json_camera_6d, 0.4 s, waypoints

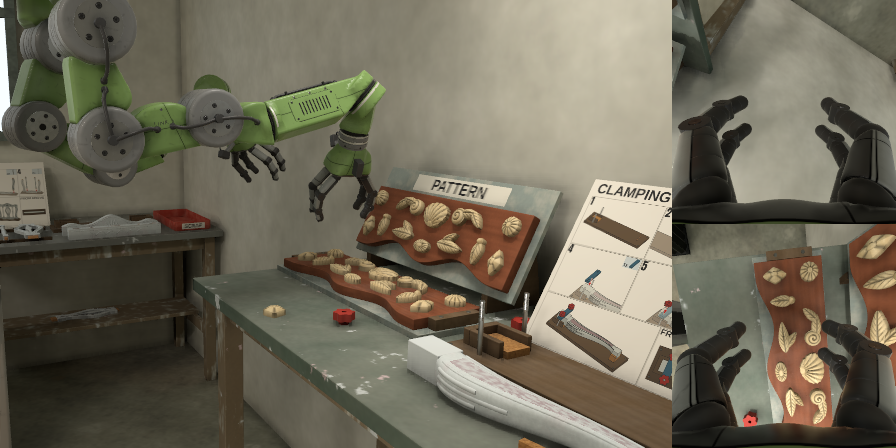R 6 -30 1368, -17 85 49, 91 -6 42, 84, tips 19 -50 147, 18 50 147, -18 50 146, -18 -50 147. L -188 -135 1707, 44 72 54, -78 1 62, 81, tips 19 49 147, 18 -48 147, -18 -48 147, -18 48 147. Base. Camera 371, 2 -98 -17
{"right": {"position": [0.006, -0.030, 1.368], "rotation": [-0.388, -0.518, 0.762, 0.906, -0.064, 0.418], "gripper": 0.084, "thumb": [0.019, -0.050, 0.147], "index": [0.018, 0.050, 0.147], "middle": [-0.018, 0.050, 0.146], "ring": [-0.018, -0.050, 0.147]}, "left": {"position": [-0.188, -0.135, 1.707], "rotation": [-0.444, 0.692, -0.569, -0.781, 0.012, 0.624], "gripper": 0.081, "thumb": [0.019, 0.049, 0.147], "index": [0.018, -0.048, 0.147], "middle": [-0.018, -0.048, 0.147], "ring": [-0.018, 0.048, 0.147]}, "base": [0.000, 0.000, 0.000]}

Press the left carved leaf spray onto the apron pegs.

{"right": {"position": [0.009, -0.038, 1.367], "rotation": [-0.387, -0.518, 0.762, 0.905, -0.059, 0.420], "gripper": 0.085, "thumb": [0.019, -0.050, 0.147], "index": [0.018, 0.051, 0.146], "middle": [-0.018, 0.050, 0.146], "ring": [-0.018, -0.050, 0.146]}, "left": {"position": [-0.186, -0.134, 1.708], "rotation": [-0.446, 0.691, -0.569, -0.781, 0.010, 0.624], "gripper": 0.085, "thumb": [0.019, 0.051, 0.146], "index": [0.018, -0.050, 0.147], "middle": [-0.018, -0.050, 0.147], "ring": [-0.018, 0.050, 0.147]}, "base": [0.000, 0.000, 0.000]}
